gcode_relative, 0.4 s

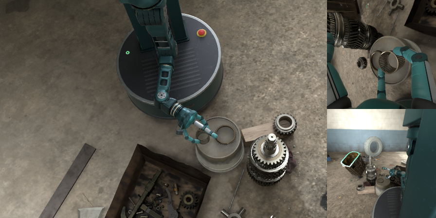R 458 80 271, 55 48 -68, -52 -45 -73, 108, tips 0 -108 139, 34 20 154, -34 20 154. Camera 1080 77 1909, -43 -8 -90, 19 97 -18

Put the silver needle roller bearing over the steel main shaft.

G91 G1 X27.5 Y38.4 Z75.5 A-0.1 B0.1 C5.3 S93.1
